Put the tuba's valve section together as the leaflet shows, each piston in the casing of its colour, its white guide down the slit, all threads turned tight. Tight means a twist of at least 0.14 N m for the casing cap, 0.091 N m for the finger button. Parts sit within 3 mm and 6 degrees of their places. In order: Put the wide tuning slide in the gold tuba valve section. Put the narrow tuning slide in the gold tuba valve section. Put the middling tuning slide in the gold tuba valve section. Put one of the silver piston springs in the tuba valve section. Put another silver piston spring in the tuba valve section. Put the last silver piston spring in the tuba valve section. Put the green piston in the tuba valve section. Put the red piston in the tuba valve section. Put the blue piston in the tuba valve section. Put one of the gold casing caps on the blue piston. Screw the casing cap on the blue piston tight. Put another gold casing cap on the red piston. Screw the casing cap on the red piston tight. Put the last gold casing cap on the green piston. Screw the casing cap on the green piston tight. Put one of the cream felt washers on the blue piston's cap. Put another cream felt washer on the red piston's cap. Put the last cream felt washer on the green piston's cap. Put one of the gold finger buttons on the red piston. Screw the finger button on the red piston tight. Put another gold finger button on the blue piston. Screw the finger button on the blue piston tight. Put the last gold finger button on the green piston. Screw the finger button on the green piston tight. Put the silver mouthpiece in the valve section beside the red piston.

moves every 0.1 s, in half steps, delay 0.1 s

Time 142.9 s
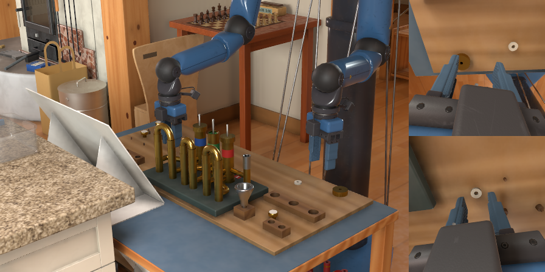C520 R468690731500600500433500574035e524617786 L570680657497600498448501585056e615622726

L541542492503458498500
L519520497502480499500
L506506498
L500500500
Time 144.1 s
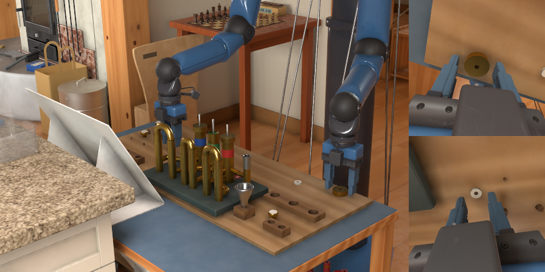C520 R468690731500600500433500574035e524617786 L581697655499600500421499561056e614622726

hold
hold
L500498500500500500460
L500498500500500500460
L500500500500500500460
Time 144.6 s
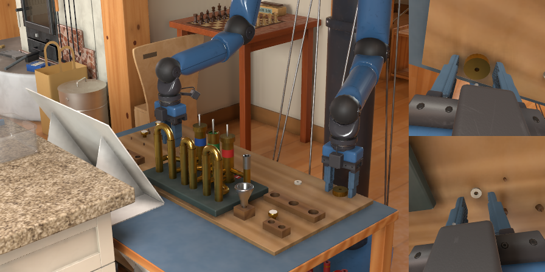C520 R468690731500600500433500574035e524617786 L581698655499600500421499561056e614622726

hold
L500500500500500500460
L500500500500500500490
L500498500500500500490
L500498500500500500490
hold
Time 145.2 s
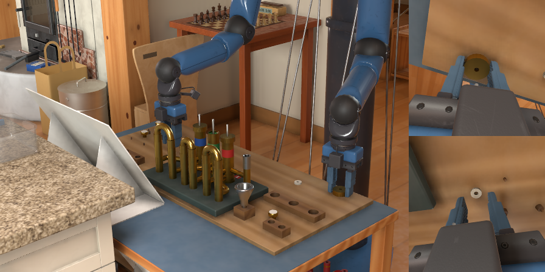C520 R468690731500600500433500574035e524617786 L581698655499600500421499561039e614622726

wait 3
L486478504498490501500
L469452508497478502500
L443434516497462502500
L422426523498444504500
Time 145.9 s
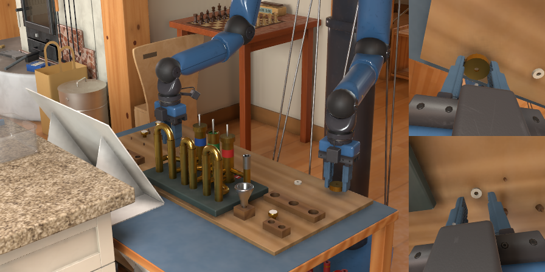C520 R468690731500600500433500574035e524617786 L577693656499600499416500555039e615622727

L411424525499430506500
L407426526501420509500
L405428527503414508500
L403428528504410507500
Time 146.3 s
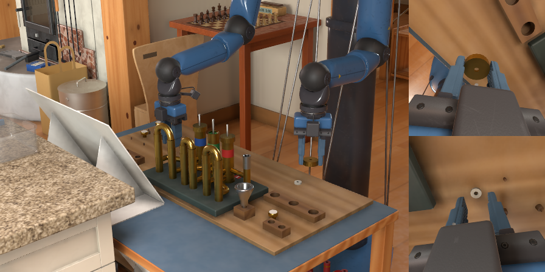C520 R468690731500600500433500574035e524617786 L559677661497600496400497506039e613622724

L404428529506408506500
L402430529507408507500
L400434530508408504500
L400436530507408503500
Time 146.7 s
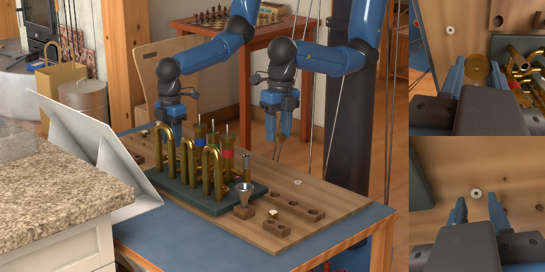C520 R468690731500600500433500574035e524617786 L537661668495600496420494441039e603621716

L397440529507412503500
L397448532507418500500
L395462533506426498500
L400480530503434498500
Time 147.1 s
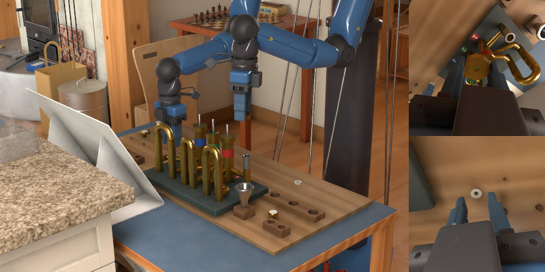C520 R468690731500600500433500574035e524617786 L515648674497600498474497403039e584616709

L431508522503452498500
L464528511503470498500
L491524504502486499500
L500508500
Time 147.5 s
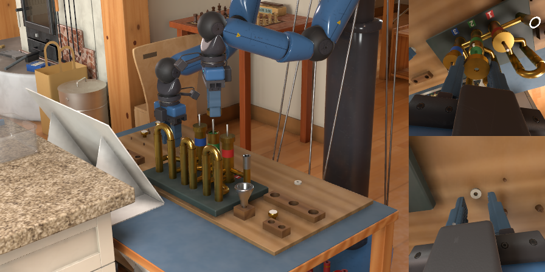C520 R467691731500600500433500574035e524617786 L499649679500600500512500401039e571610707

hold
hold
hold
hold
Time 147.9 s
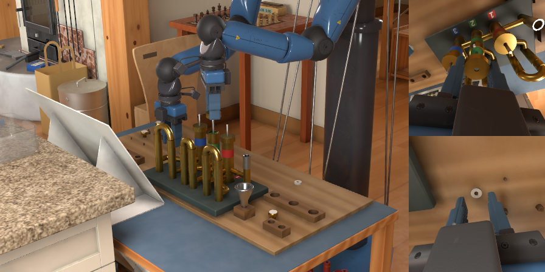C520 R468690731500600500433500574035e524617786 L499650679500600500513500401039e571610708

hold
L500500500
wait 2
L500500500
L500504500
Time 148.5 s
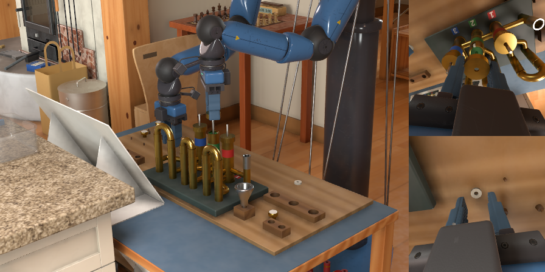C520 R468690731500600500433500574035e524617786 L499650679500600500513500401039e571609708

L500508500
L500510500
L500510500
L500510500
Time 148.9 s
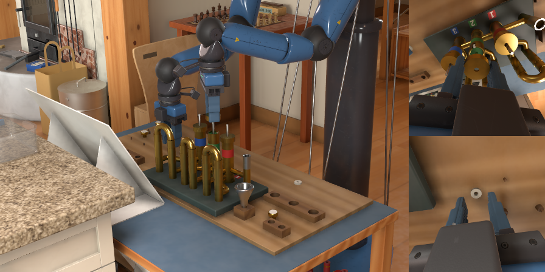C520 R467690731500600500433500574035e524617786 L498652679500600500513500401039e571610708

L500512500
L500512500
L503510501
L503508501
